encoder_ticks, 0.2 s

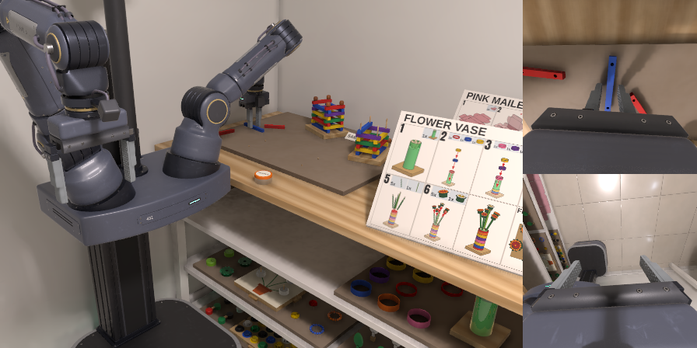R joints 4 10 2 88 -21 82 0, 427 -317 1089, 0 0 -100, 0 -100 0, 110. L joints 84 41 -60 86 54 65 20, -173 617 855, -1 0 -100, 11 99 -1, 28. Torso joints 494. Base. Camera 1147 -650 1426, -65 65 -39, 70 71 0
2097,2161,2067,3047,1814,2980,2051,110,3003,2510,1360,3023,2666,2784,2271,28,494,0,0,2048

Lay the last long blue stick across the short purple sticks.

2097,2161,2067,3047,1814,2980,2051,110,3004,2513,1363,3024,2668,2781,2271,9,494,0,0,2048
